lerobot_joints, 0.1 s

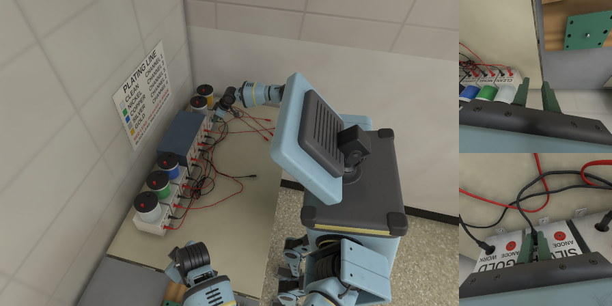R joints 100 54 -100 54 97 -48 -1, 639 -534 51, 43 1 -90, -1 100 1, 10. L joints 128 67 -104 118 85 -69 32, 496 302 221, 40 -14 -90, 34 94 0, 26. Torso joints 469. Base. Camera 265 535 1109, 17 -62 -77, -96 -27 1
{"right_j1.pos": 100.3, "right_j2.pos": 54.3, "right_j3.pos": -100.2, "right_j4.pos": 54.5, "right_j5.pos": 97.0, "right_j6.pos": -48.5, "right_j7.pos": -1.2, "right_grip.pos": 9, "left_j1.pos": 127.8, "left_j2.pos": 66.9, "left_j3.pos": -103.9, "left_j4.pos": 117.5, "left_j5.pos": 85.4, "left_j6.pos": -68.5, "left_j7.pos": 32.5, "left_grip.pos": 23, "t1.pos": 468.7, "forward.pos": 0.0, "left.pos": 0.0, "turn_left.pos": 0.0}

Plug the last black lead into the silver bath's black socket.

{"right_j1.pos": 100.4, "right_j2.pos": 54.4, "right_j3.pos": -100.3, "right_j4.pos": 54.9, "right_j5.pos": 96.8, "right_j6.pos": -48.4, "right_j7.pos": -0.9, "right_grip.pos": 24, "left_j1.pos": 127.8, "left_j2.pos": 67.0, "left_j3.pos": -103.9, "left_j4.pos": 117.5, "left_j5.pos": 85.4, "left_j6.pos": -68.5, "left_j7.pos": 32.5, "left_grip.pos": 23, "t1.pos": 468.7, "forward.pos": -0.2, "left.pos": 0.0, "turn_left.pos": 0.0}
